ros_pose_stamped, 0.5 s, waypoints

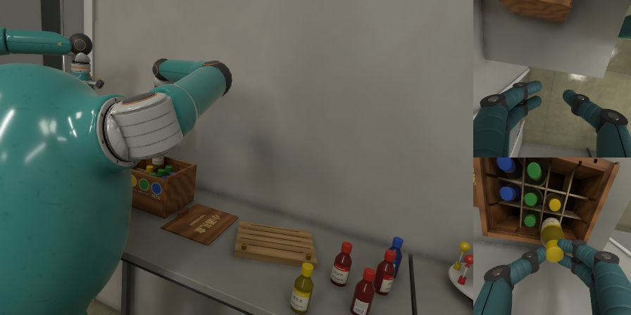R 516 90 227, 11 8 -99, -26 96 5, 11, tips 0 -14 144, 12 15 145, -12 14 146. L 393 331 270, 0 -1 -100, -99 -12 0, 28, tips 0 23 145, 12 -22 147, -12 -22 146. Base. Camera -456 -618 541, 88 37 -29, 42 -90 12
right_pose: {position: {x: 0.5160, y: 0.0897, z: 0.2270}, orientation: {x: -0.129, y: 0.989, z: 0.034, w: 0.061}}
right_gripper: {position: 0.0111}
right_thumb: {thumb_x: 0.0000, thumb_y: -0.0139, thumb_z: 0.1440}
right_index: {index_x: 0.0115, index_y: 0.0147, index_z: 0.1455}
right_middle: {middle_x: -0.0115, middle_y: 0.0140, middle_z: 0.1458}
left_pose: {position: {x: 0.3934, y: 0.3307, z: 0.2701}, orientation: {x: 0.748, y: -0.664, z: 0.005, w: 0.004}}
left_gripper: {position: 0.0279}
left_thumb: {thumb_x: 0.0000, thumb_y: 0.0232, thumb_z: 0.1452}
left_index: {index_x: 0.0115, index_y: -0.0217, index_z: 0.1471}
left_middle: {middle_x: -0.0115, middle_y: -0.0219, middle_z: 0.1465}
base: {forward: 0.0000, left: 0.0000, turn_left: 0.000}

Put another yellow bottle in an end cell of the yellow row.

right_pose: {position: {x: 0.5160, y: 0.0901, z: 0.1457}, orientation: {x: -0.129, y: 0.989, z: 0.034, w: 0.061}}
right_gripper: {position: 0.0000}
right_thumb: {thumb_x: 0.0000, thumb_y: -0.0019, thumb_z: 0.1389}
right_index: {index_x: 0.0115, index_y: 0.0037, index_z: 0.1415}
right_middle: {middle_x: -0.0115, middle_y: 0.0031, middle_z: 0.1418}
left_pose: {position: {x: 0.3932, y: 0.3308, z: 0.2703}, orientation: {x: 0.747, y: -0.665, z: 0.006, w: 0.003}}
left_gripper: {position: 0.0282}
left_thumb: {thumb_x: 0.0000, thumb_y: 0.0225, thumb_z: 0.1452}
left_index: {index_x: 0.0115, index_y: -0.0213, index_z: 0.1470}
left_middle: {middle_x: -0.0115, middle_y: -0.0211, middle_z: 0.1464}
